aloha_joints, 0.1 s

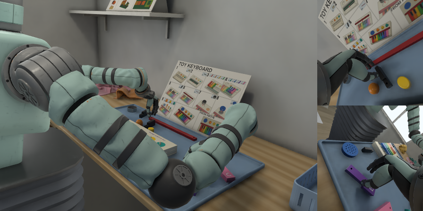R joints 32 48 -8 88 142 -139 -37, 434 -320 51, -1 0 -100, -41 91 0, 32, tips 12 18 105, 18 62 106, 3 62 105. L joints 67 34 -57 89 62 -105 113, 596 104 66, 0 0 -100, -95 -31 0, 20, tips 13 -23 105, 18 -55 105, 4 -56 105. Torso joints 218. Base. Camera -96 -758 474, 61 72 -32, 77 -64 4
[1.163, 0.588, -0.997, 1.548, 1.082, -1.832, 1.964, 0.25, 0.013, -0.023, 0.105, 0.018, -0.055, 0.105, 0.004, -0.056, 0.105, 0.565, 0.844, -0.146, 1.530, 2.478, -2.418, -0.642, 0.40, 0.012, 0.018, 0.105, 0.018, 0.062, 0.106, 0.003, 0.062, 0.105, 0.218, 0.000, 0.000, 0.000]

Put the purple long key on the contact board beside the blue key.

[1.163, 0.588, -0.997, 1.548, 1.082, -1.832, 1.963, 0.25, 0.013, -0.023, 0.105, 0.018, -0.054, 0.105, 0.004, -0.056, 0.105, 0.559, 0.834, -0.138, 1.524, 2.466, -2.419, -0.654, 0.40, 0.012, 0.017, 0.105, 0.018, 0.062, 0.106, 0.003, 0.062, 0.105, 0.218, 0.000, 0.000, 0.000]
